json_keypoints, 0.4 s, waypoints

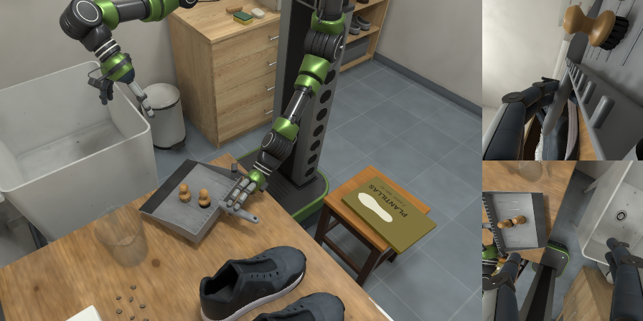R 640 69 321, 0 0 -100, 46 -89 0, 126, tips 0 -75 146, 12 74 147, -12 74 147. L 514 376 89, 93 37 -1, 7 -20 -98, 17, tips 0 17 143, 12 -14 144, -12 -20 146. Camera 840 868 918, -40 -55 -73, -81 59 0
{"right": {"points": [639.3, 69.0, 440.6, 606.1, 134.0, 320.6, 673.3, 4.3, 320.7], "thumb": [0.0, -74.8, 145.6], "index": [11.5, 73.6, 146.7], "middle": [-11.5, 73.6, 146.7]}, "left": {"points": [402.4, 331.7, 90.3, 515.2, 372.1, 70.8, 512.7, 379.6, 107.0], "thumb": [0.0, 16.9, 143.3], "index": [11.5, -14.2, 144.4], "middle": [-11.5, -20.4, 145.7]}}

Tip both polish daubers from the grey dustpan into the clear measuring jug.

{"right": {"points": [638.9, 68.7, 440.7, 605.9, 133.8, 320.7, 673.0, 4.1, 320.8]}, "left": {"points": [403.2, 330.4, 96.4, 515.6, 372.0, 84.0, 514.0, 376.8, 105.7], "thumb": [0.0, -6.0, 132.4], "index": [11.5, 1.1, 137.5], "middle": [-11.5, 1.6, 136.7]}}
